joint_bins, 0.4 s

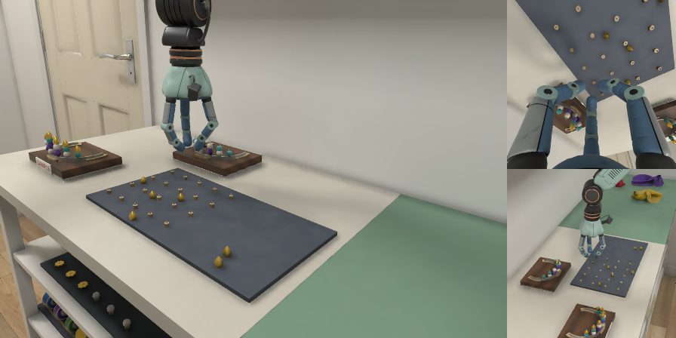R joints -13 35 97 -2 40 -103, 502 123 101, 1 1 -100, -47 88 0, 23, tips 0 -19 147, 17 10 147, -17 10 147. Torso joints 286. Base. Camera 57 -414 303, 72 60 -35, 65 -76 4

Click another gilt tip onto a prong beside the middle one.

139 119 175 126 88 152 41 128 128 128 128 128 128 128 128 128 128 128 128 128
